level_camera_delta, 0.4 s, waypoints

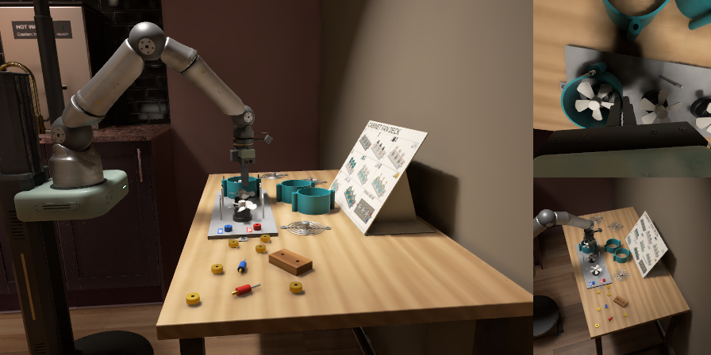R -80 301 1225, 0 100 0, 31 0 -95, 3. Camera 374, 0 23 97, 100 2 0

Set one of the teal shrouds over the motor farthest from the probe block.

R500500500500500500512
